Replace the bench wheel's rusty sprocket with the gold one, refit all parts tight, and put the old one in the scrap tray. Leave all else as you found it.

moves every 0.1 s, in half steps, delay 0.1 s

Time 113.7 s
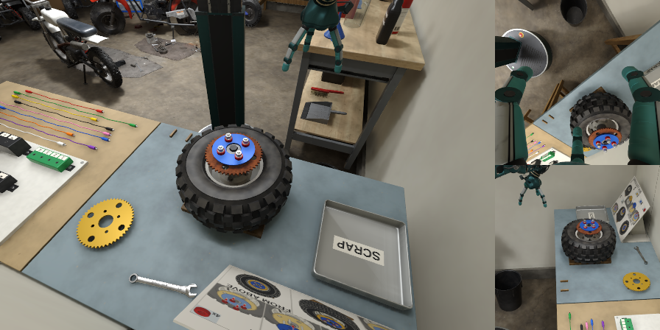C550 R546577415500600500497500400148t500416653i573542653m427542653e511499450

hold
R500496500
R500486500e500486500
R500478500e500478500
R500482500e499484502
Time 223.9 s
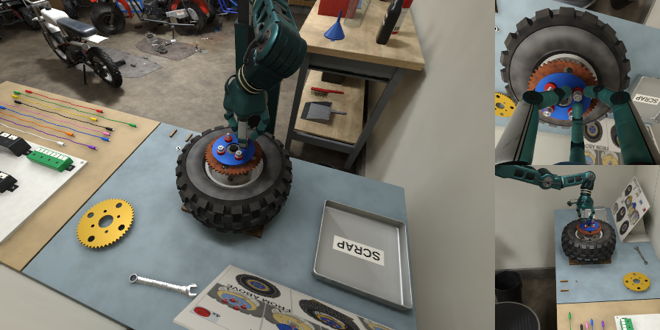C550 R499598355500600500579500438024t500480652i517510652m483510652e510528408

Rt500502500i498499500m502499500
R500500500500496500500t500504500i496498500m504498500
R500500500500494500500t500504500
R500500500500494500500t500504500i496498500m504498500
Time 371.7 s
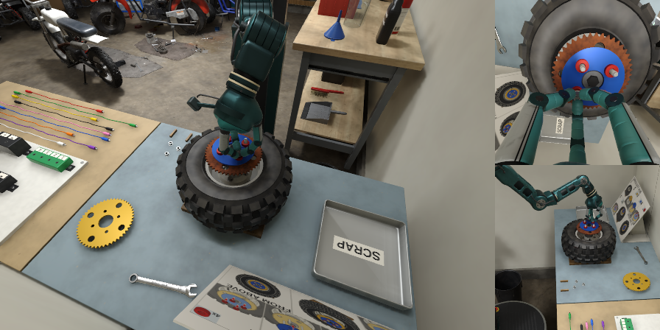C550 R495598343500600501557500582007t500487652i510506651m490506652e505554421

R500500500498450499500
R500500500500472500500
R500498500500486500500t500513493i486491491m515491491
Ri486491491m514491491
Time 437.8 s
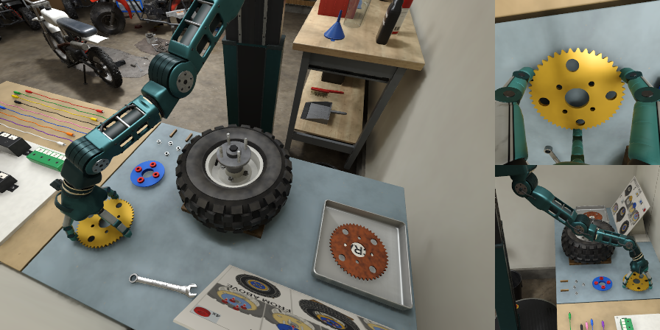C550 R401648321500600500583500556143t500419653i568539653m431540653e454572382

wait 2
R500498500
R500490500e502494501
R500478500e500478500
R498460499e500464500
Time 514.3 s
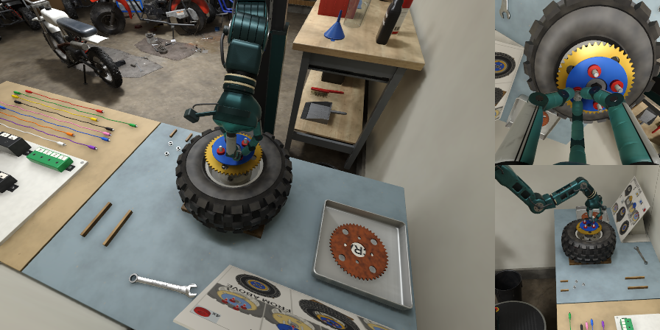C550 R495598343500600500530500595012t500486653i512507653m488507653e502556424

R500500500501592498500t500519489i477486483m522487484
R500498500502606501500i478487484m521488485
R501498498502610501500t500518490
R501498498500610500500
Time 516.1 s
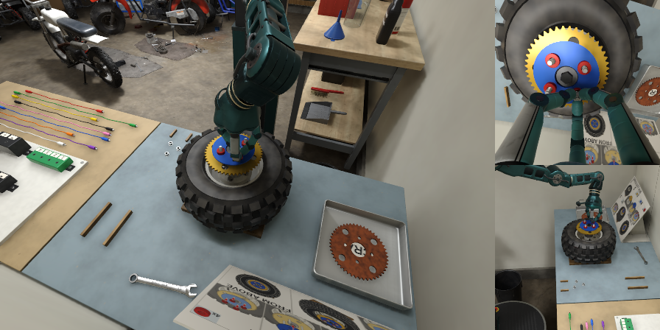C550 R495598343500600500580500440007t500488651i510506652m489506651e507524396

hold
R498496499500496500500t500510495i487492492m512493493
R498496499500490500500t500501500i499499500m501499500
R501496498498480499500t500499500i501500500m499500500
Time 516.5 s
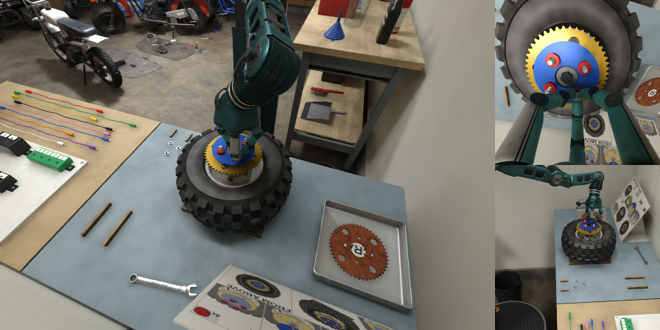C550 R495598343500600501581500441008t500488652i510506652m489506651e507525397

R501498498498466499500t500499500m499501500
R500500500500436500500t500499499i501501499m498501499
R500502500500410500500t500498499i502501499m497501500
R502502501500398500500t500496499i504503499m496502500
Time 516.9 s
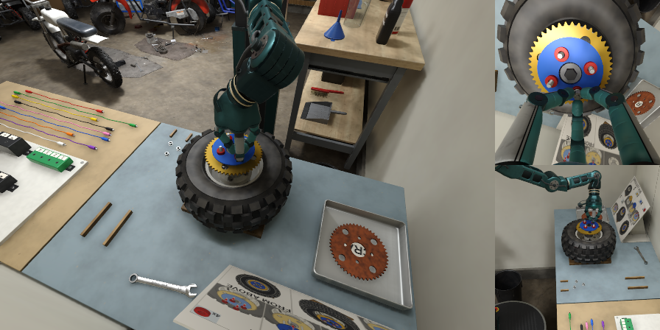C550 R495598343501600500594499467012t500485652i513507653m488507651e508534403

R500500503500396500500t500495500i505503500m496502501
R499500502499394502500t500497501
R499502502498394499500i501501501m498501501
R499502502500394500500
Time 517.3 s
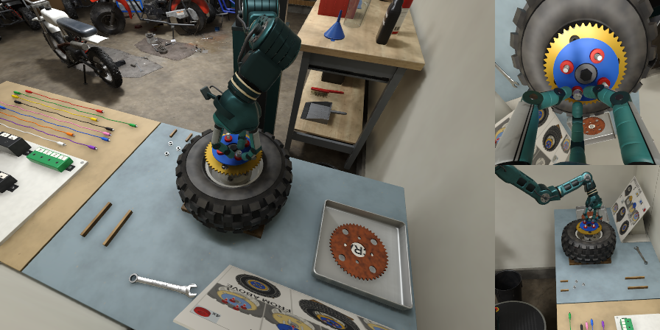C550 R496598343500600500590500544022t500480652i518510652m484509652e507549416

R499500502500396500500
R499500502498420499500
R497500500498448499500
R498500499498470499500
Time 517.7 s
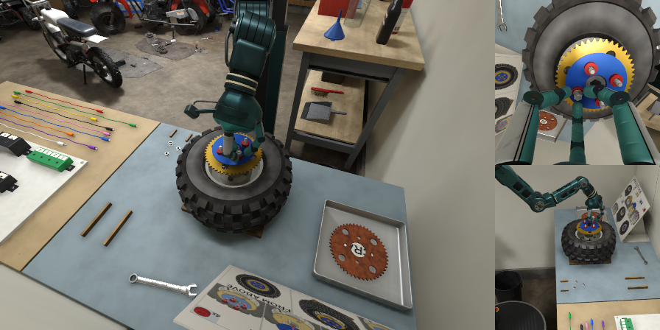C550 R495598343500600501537499593023t500480653i517510653m483510652e503555423

R500500500500484500500
hold
hold
hold
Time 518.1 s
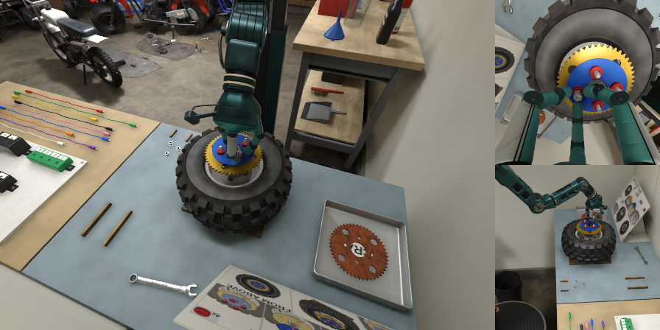C550 R495598343500600500523500597023t500480653i517510653m483510652e502556424

hold
R499502502
hold
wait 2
R502500501500502500500t500505500i495497500m504498500
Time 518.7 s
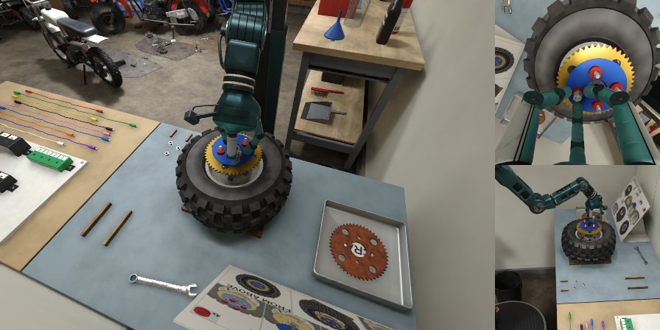C550 R495598343500600500523500597023t500480653i517510653m483510652e502556424

R502500501500504500500
R500500500500504500500t500505500i495497500m504497500
R500500500500504500500t500505500i495497500m504497500
R500500500500504500500t500505500i495497500m504497500
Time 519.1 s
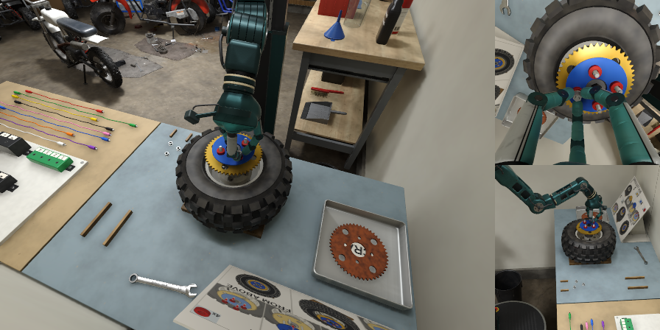C550 R495598343500600500525500597013t500485653i513507653m487508653e502556424

R500500500500506500500t500501499i498499499m501499499
R500500500500512500500t500508495i489494493m510494494
R500502500500526500500t500515491i481489486m519489487
R500500500500560500500t500520489i476486482m524486483
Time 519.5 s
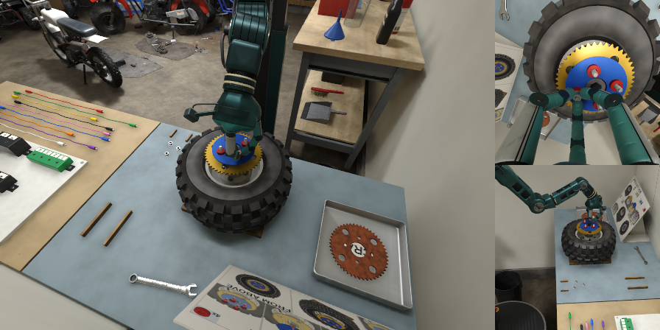C550 R495598343500600500533500594009t500487652i511506652m489507652e502556424

R500498500500592500500t500518490i477487484m523487484
R501498498502606501500
R501498498502608501500
R501498498500608500500
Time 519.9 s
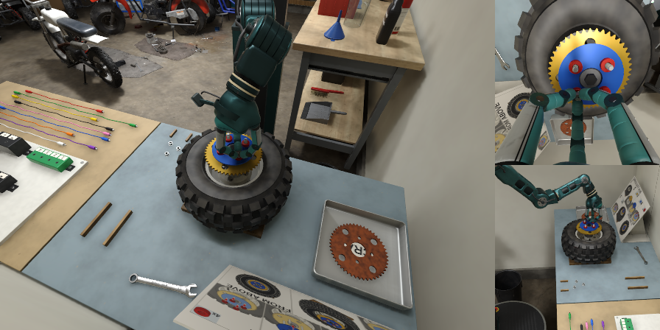C550 R495598343500600501585499552007t500488652i510506652m490506652e506552419

R501498498500610500500
R501498498500608500500
R501498498502602501500
R500498500502578501500
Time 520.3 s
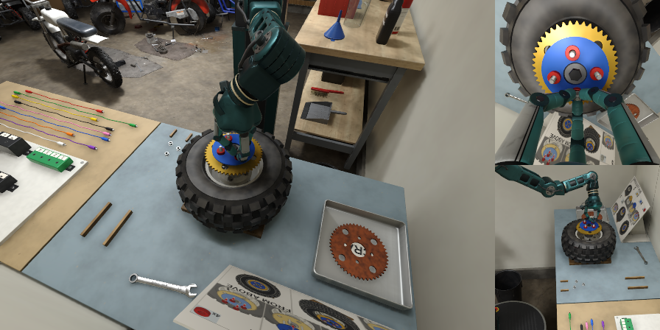C550 R495598343500600500596500473007t500488652i510506652m490506652e508539406

R500498500500552500500
R500498500501530498500
R500498500501516498500
hold
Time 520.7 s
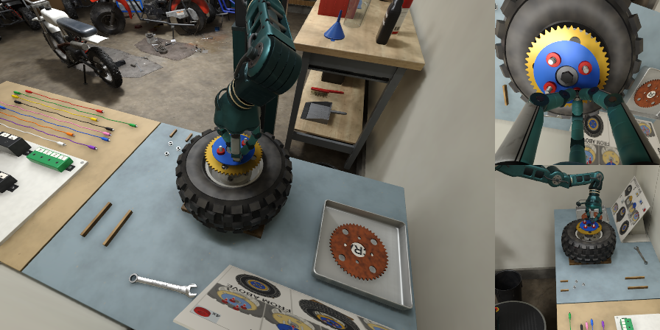C550 R495598343500600500581500441007t500488652i510506652m490506652e507525397

hold
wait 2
R500496500
hold
hold
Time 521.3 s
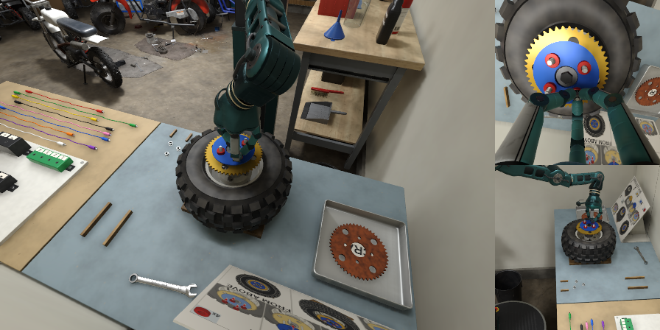C550 R495598343500600501580500440007t500488652i510506652m490506652e507523396

R500496500498496499500t500510495i487492492m513492492
R500498500498490499500t500501500i499499500m501499500
R500498497499480502500t500499500i501500500m499500500
R501498498499464502500t500499500i501500500m499501500
